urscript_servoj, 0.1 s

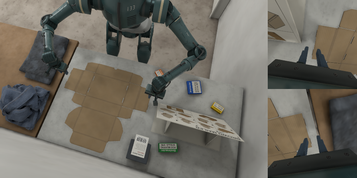R joints 29 55 -27 107 63 -105 36, 414 -345 859, -1 0 -100, -10 -99 0, 30. L joints 51 51 -54 102 68 -92 34, 471 263 864, 8 -7 -99, -14 -99 6, 28. Torso joints 381. Base. Camera 807 235 1951, -32 -9 -94, -21 98 -2
servoj([0.5048, 0.9586, -0.4723, 1.8684, 1.0930, -1.8352, 0.6355]) # right
rq_move(185) # right
servoj([0.8950, 0.8953, -0.9440, 1.7796, 1.1822, -1.6045, 0.5862]) # left
rq_move(189) # left
set_torso([0.381])
set_base([0.000, 0.000, 0.0000])

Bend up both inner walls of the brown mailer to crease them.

servoj([0.5043, 0.9590, -0.4717, 1.8709, 1.0931, -1.8357, 0.6367]) # right
rq_move(255) # right
servoj([0.9338, 0.8471, -0.9718, 1.6911, 1.1855, -1.6975, 0.5950]) # left
rq_move(255) # left
